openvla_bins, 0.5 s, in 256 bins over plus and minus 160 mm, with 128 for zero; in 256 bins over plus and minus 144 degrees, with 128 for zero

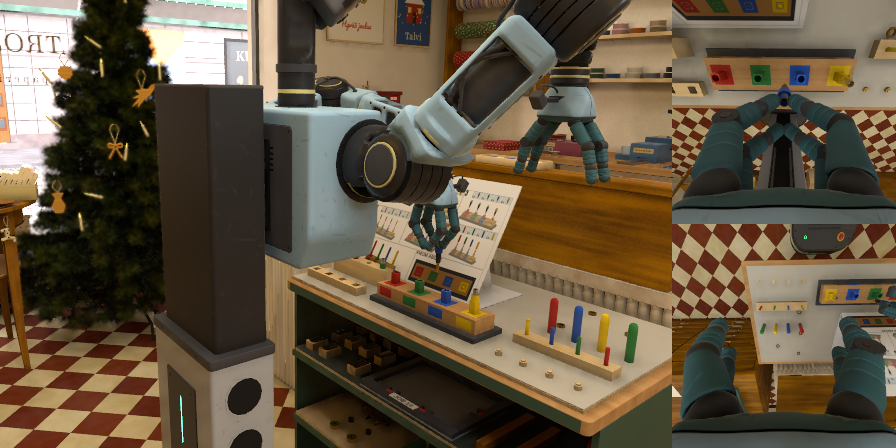R 367 -88 957, -2 97 23, -61 -19 77, 112, tips 19 -66 131, 19 66 131, -19 66 131, -19 -66 131. L 199 38 1197, -3 97 23, 61 20 -77, 6, tips 18 11 130, 19 -11 131, -19 -7 129, -19 7 129. Base. Camera 481, 1 -97 -23

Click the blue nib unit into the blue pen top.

128 128 128 128 128 128 255 128 128 128 128 128 128 128 128 128 128 128 128 133 138 122 128 128 128 0 128 130 129 128 127 129 128 126 129 128 131 129 128 128 128
